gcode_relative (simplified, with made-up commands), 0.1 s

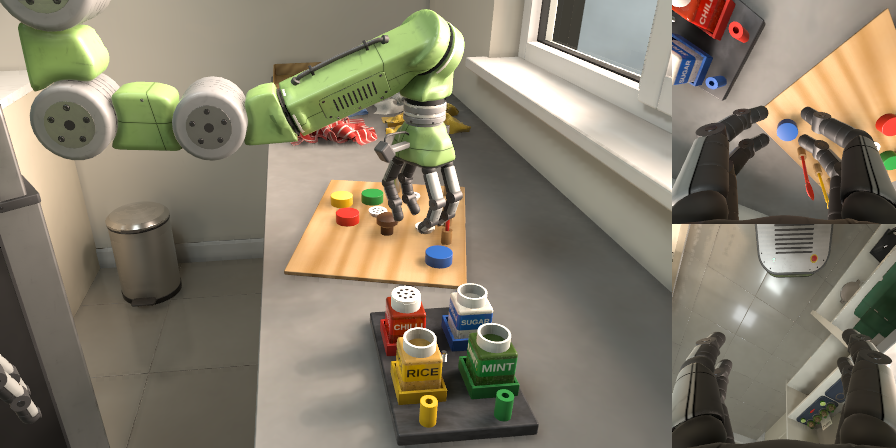R 383 -68 137, 0 0 -100, 0 100 0, 126, tips 18 -74 147, 18 74 147, -18 74 147, -18 -74 147. L 343 577 119, 0 -1 -100, -100 2 0, 36, tips 18 26 147, 18 -26 146, -18 -25 146, -18 26 146. Base. Camera 869 -15 508, -69 56 -46, 64 77 -2

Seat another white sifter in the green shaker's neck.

T2 G91 G1 X-15.3 Y20.4 Z-3.1 A0.2 B0.5 C-9.3 S35.8
